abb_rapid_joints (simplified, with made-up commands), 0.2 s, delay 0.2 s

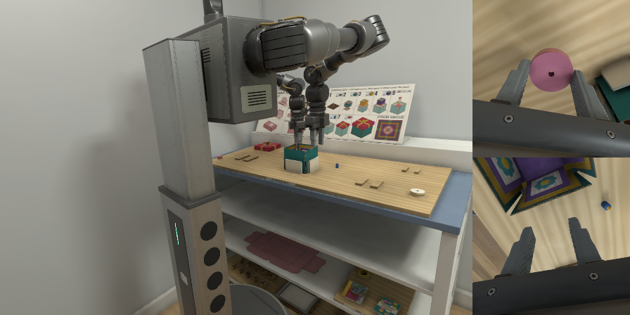R joints 97 8 -115 102 -65 2 93, 478 -76 149, 0 0 -100, 100 -1 0, 43. L joints 90 7 -120 67 -62 11 -62, 604 127 100, 0 0 -100, -57 -82 0, 51. Torso joints 811. Base. Camera -465 -725 416, 59 76 -27, 78 -62 -8
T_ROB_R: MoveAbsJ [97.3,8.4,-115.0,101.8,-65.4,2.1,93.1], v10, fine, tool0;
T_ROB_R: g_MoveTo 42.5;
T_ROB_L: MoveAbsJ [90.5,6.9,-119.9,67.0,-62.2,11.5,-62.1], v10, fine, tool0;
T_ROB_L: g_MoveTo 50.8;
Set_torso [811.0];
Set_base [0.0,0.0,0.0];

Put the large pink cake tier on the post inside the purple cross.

T_ROB_R: MoveAbsJ [95.9,26.5,-118.9,107.7,-63.5,-2.5,91.7], v400, fine, tool0;
T_ROB_L: MoveAbsJ [96.3,7.1,-111.8,88.1,-68.9,7.0,-45.5], v500, fine, tool0;
T_ROB_L: g_MoveTo 36.3;
Set_torso [810.1];
